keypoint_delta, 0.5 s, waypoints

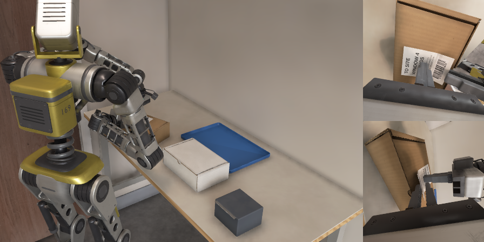R -229 766 1475, 54 37 75, 22 -93 31, 12. L -191 777 1527, 1 100 0, -58 1 -81, 0. Base. Camera 865, 0 46 89, 100 -1 0

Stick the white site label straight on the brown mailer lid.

R487497483501500500501500499 L500507500498500500498501500 B500500500
